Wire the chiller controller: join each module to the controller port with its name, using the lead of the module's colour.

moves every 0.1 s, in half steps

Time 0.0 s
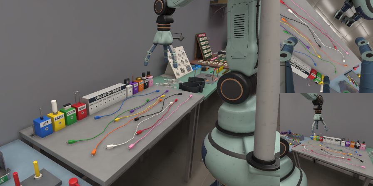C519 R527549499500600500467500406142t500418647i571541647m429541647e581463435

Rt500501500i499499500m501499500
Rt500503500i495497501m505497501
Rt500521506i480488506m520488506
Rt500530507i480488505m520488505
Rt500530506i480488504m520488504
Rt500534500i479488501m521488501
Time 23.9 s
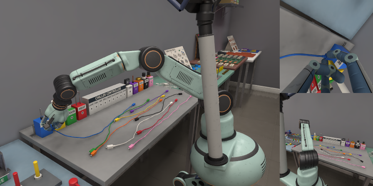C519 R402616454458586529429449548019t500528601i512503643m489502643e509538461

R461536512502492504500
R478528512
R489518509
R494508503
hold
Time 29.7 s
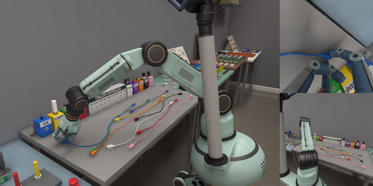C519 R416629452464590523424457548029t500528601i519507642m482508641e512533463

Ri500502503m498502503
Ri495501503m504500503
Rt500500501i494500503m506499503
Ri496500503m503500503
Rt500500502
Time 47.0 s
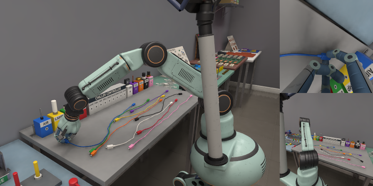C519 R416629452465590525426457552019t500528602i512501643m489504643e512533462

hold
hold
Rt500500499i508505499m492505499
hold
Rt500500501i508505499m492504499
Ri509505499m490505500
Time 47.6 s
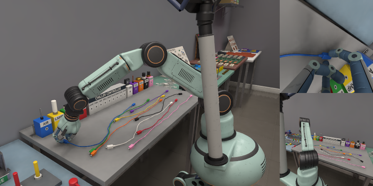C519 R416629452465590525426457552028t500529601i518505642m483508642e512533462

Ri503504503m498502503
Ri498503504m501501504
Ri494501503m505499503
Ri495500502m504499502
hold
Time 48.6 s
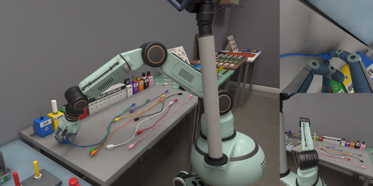C519 R417629452465590525426457552029t500528602i517509646m483509646e512533462

R514502488
R514500491499500499500
hold
R501500499
hold
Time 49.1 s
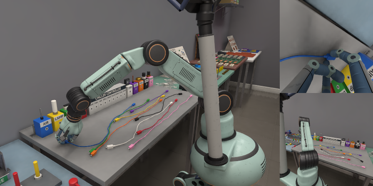C519 R419629450466591524426458552029t500528602i517509646m483509646e513532462

hold
Ri491496501m509495501
Ri483490490m517490490
Ri483490490m517490490
Ri482491489m518491489
Ri481496488m520497488
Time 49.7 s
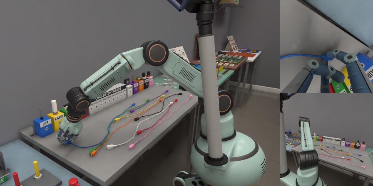C519 R419629450466591524426458552019t500529602i512502644m488501644e513532462

Ri479499488m522501488
Rm522502488
hold
Ri478498488
hold
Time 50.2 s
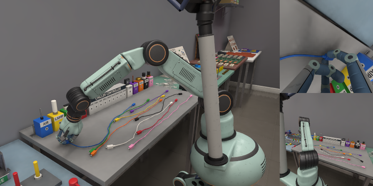C519 R419629450466591524426458552019t500529602i513503644m489502643e513532462

hold
R496482502501500501500
R489460503
R475438504503500506500
R456428505507500510500
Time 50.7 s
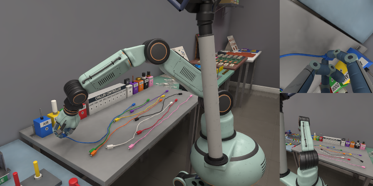C519 R416622451464590525426456551019t500528602i512503644m489502643e514530462

R434446509509498511500
R420480512509498511500
R430516519506500508500
R450536521503500506500
R471534516
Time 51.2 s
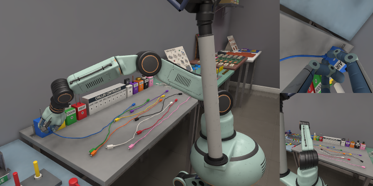C519 R398619455457585530430448548019t500529602i512503644m489502643e506542460

R483522509
hold
R499502501
R500500500501500501500
R500500500
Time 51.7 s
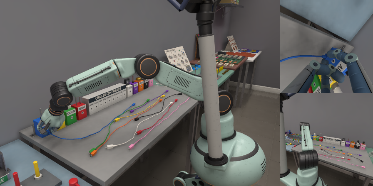C519 R397621456456585530430447548019t500528602i512503644m489502643e505545460

hold
R501500501
R505502510
R508504521499500499500
R506504525496500499500
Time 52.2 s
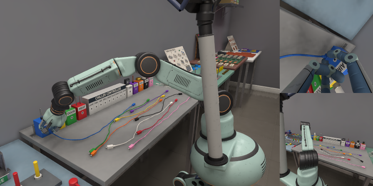C519 R398622459457585530430447548019t500529602i512503644m489502643e505543462

R502504524
R498504517
R493500510
R492500506
R492500506
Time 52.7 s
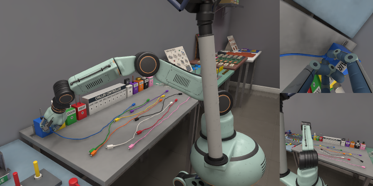C519 R397622462457585529430448549019t500528602i512503644m489502643e505543464

R490500507
R490500507
R489502509
R488502510
hold
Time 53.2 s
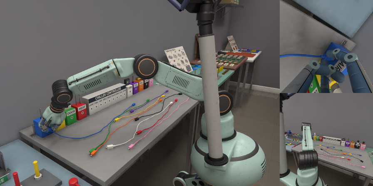C519 R395622464457585529430448549019t500529602i512500643m489500642e504546464

hold
hold
R490502507
R488502510
hold
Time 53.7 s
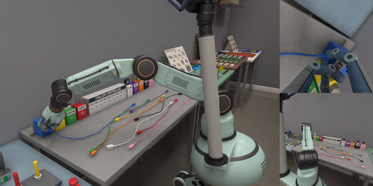C519 R394622465457585529430448549018t500528602i512500643m489501642e503547464

hold
hold
R497502503
hold
Ri494502496m505502497
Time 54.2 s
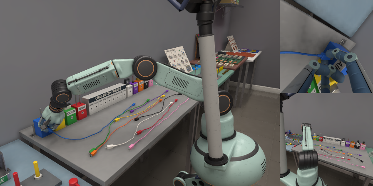C519 R394622465457585529430448549019t500529602i512500643m489501642e503547465

Ri508505499m492505499
Rm492505499
Ri508505498m492505498
Rt500500499i508506501m492505501
Rt500499498i501505503m498503503
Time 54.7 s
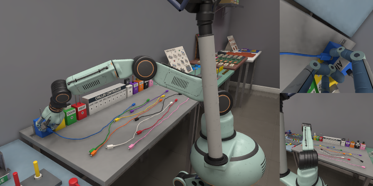C519 R393623465457585529430448549032t500528602i522506641m480508641e503548465

Ri496503503m503501503
Ri494501503m510499502
Ri495500502m511501501
Rt500501501i493500502m511500501
Ri493501502m503502503
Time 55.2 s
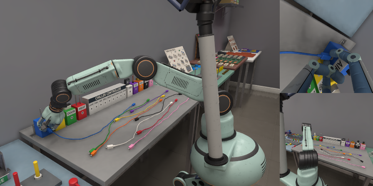C519 R393622465457585529430448549023t500528601i516508646m489507645e503547465

Rt500501502i494502502m496504504
Ri497503501m490506503
R499502501i501505500m488506501
R504504498500500497500i505505498m491503498
R513504493498500496500i508505498m491504498
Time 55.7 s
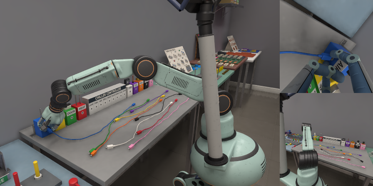C519 R394623464458586529429449549031t500529602i516511646m479510646e503547464

R521504484497500494500i509503498m495502498
R526504481497500494500i503499500m502500500
R522504482497500494500i498498501m506498501
Ri495497502
Ri496498501m505498501
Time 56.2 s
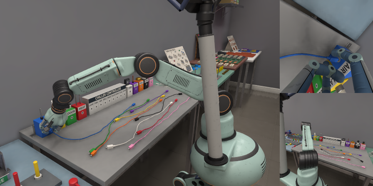C519 R399624461461588527427452550031t500529602i519510647m481510646e505544464

Ri499500500
Ri492496500m508496501
hold
Rm506497500
Rm504498499
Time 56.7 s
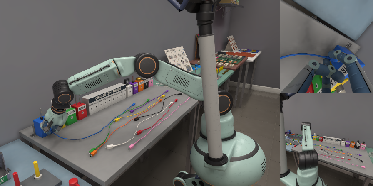C519 R399624461461588527427453550021t500529603i512507647m488506647e505544464

Ri497498499m505498498
Ri496498499m506499498
Ri496498498m506499498
Ri496499498m505500498
Rt500500499i496501498m503501498
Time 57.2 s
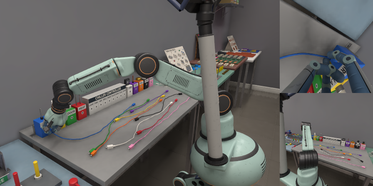C519 R399624461461588527427453550017t500529603i510505646m491505646e505544464

Rt500499498m502503498
hold
hold
hold
R496498504
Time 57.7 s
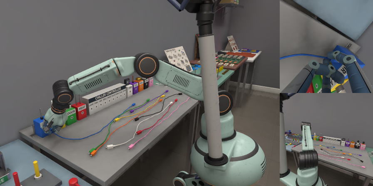C519 R399624461461588527427453550017t500528600i509505646m490506645e505544464

R490498507
R488498510
R486498512t500501502i502503502m500503503
Ri503508504m502506504
Rt500500499i504514505m504510504
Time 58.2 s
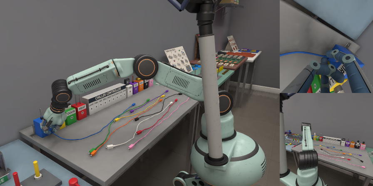C519 R397623462461588527427453550019t500528602i512504647m489500646e504546464

Ri502519504m503516504
Ri498514500m500518503
Ri494505497m497520503
hold
R504500498t500500501m501489496
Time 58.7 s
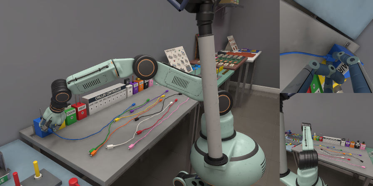C519 R397623462461588527427453550032t500528600i513518648m486518650e503547464

R508500494t500500502m503482494
R507500493i497500499m505483494
Ri497499499m504496498
Ri498497499m500506501
Ri499495499m495509503
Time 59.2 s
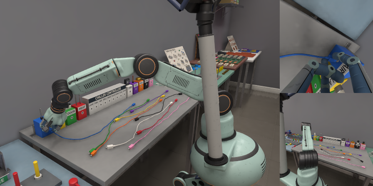C519 R398623461461588527427453550026t500528602i512519648m488502646e504545464

Ri500501500m492500498
Rm489501498
Ri500506500m489500498
Ri500506500m495504500
Rm500503501
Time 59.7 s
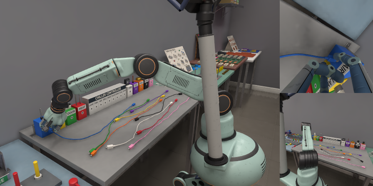C519 R398623461461588527427453550036t500528602i512521648m475505645e504545464

Ri499502501
Ri499497501
Ri498494500m502500500
Ri498492499m501500500
Ri498491497
hold
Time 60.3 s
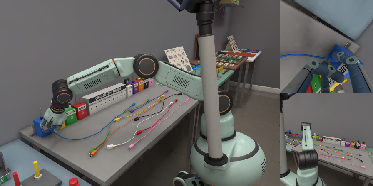C519 R398623461461588527427453550032t500528602i512517649m478507646e504545464

Rt500501500i499497497
Ri500504499
Ri507505499m501505501
Ri508505500
Ri507501501
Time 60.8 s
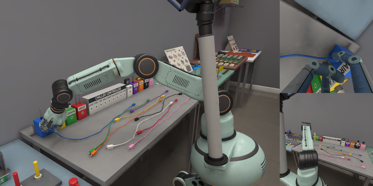C519 R398623461461588527427453550034t500529602i515517646m479510646e504545464

Ri505498501
Ri503496500
Ri502496500
hold
Ri501499500
hold
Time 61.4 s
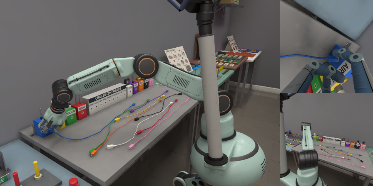C519 R398623461461588527427453550035t500529602i521513646m479512646e504545464

hold
hold
R511500497
R520500494
R514500494
hold
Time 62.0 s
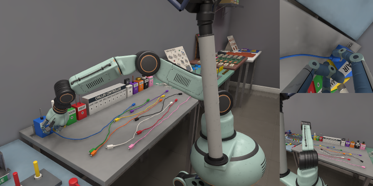C519 R401623460461588527427452550035t500529602i521513646m479512646e506542464

hold
hold
Ri491494500m509495500
Ri492494501m509495501
Ri491494500m510495500
hold
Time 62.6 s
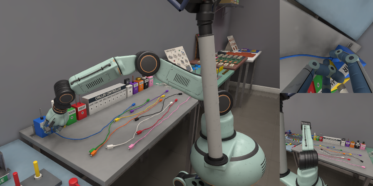C519 R400624460461588527427453550026t500529602i515509647m485508647e506543464

Ri496498499
hold
hold
hold
hold
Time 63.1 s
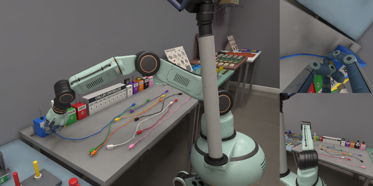C519 R400623460461588527427453550019t500528601i510506646m490506647e506543464

Rt500499499
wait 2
R496500504
R492498509t500500501
R489500509
R490500507i500501501
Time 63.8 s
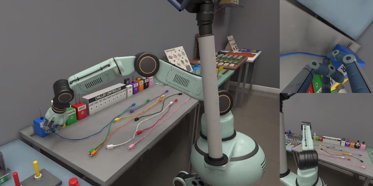C519 R399623462461588527427453550017t500528602i510503645m490505646e505544464

R493500507i500505502
Rt500500499i501509503m501503501
Rt500500498i501514504m501506501
Ri502518504m501508501
Ri490507497m510500496
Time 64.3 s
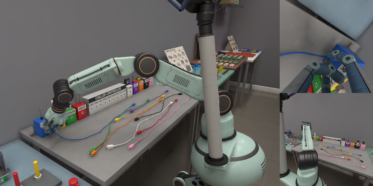C519 R399623462461588527427453550021t500528600i512510649m489505647e505544464

Rt500500501i482498490m517494490
Ri480487486m517495490
Ri481489488m516498492
Rt500500502m512503495
Rm510505496
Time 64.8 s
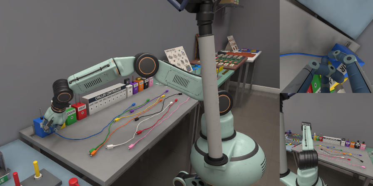C519 R398623462461588527427453550016t500528602i510505646m492500644e504545464

Rm510506497
hold
hold
hold
R496496499
R491490497
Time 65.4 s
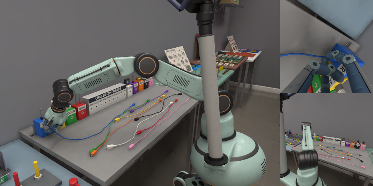C519 R398623462461588527427453550015t500528603i508503645m490501645e504545464

R487492502
R486496506
R485498510
R483500512
R483500512
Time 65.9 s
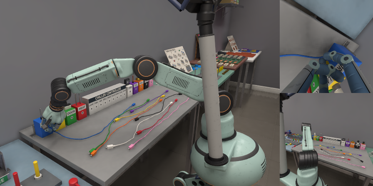C519 R396622463462588527427453550016t500528603i504497642m486495645e503547464

R482500513
hold
hold
hold
R483498503
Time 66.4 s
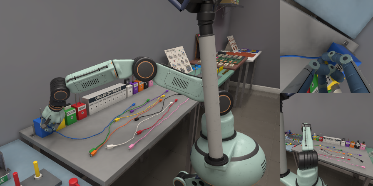C519 R396622463462588527427453550018t500528603i503495640m485492644e503549464

R479498499
R479500502
R480500506
hold
hold
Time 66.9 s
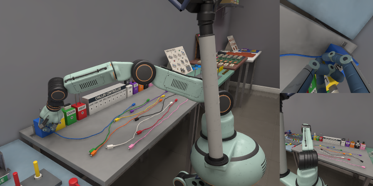C519 R394622462462589527427453550019t500528603i502496640m485487642e501552463

Rt500500498
Rt500500497
Rt500500498
R488504510
R486504512
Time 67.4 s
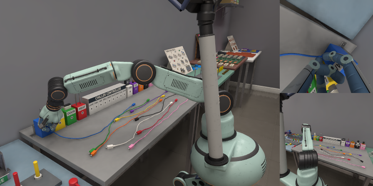C519 R394621462462588527427453550019t500528601i503497641m486486641e501552463

R486506515
R486506515
R485506516
hold
hold
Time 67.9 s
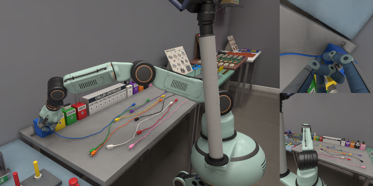C519 R393621463462588527427453550020t500528601i504496641m487485641e501553463

hold
hold
R495506506
R503506500
R510506493
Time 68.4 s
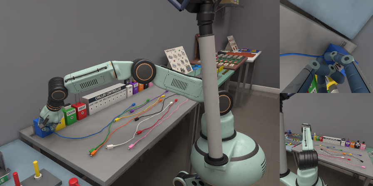C519 R394621462461588527427453550017t500528601i505500642m488488642e502551463

R511504491
R508504494t500500501i487496492
R503502497t500500502i486493491m515509496
Ri486492490m515506495
hold
